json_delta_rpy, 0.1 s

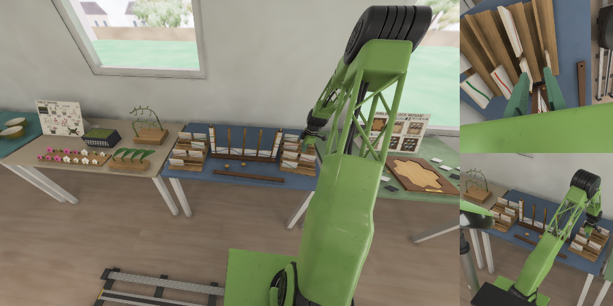R 802 -186 905, 1 0 -100, -99 12 -1, 28. Base. Camera 21 204 1588, 71 8 -70, 11 -99 0

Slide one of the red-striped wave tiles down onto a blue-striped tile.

{"arm": {"position": {"x": 8.6, "y": -19.3, "z": -8.2}, "rotation": {"roll": 0.1, "pitch": 0.1, "yaw": -0.3}}}
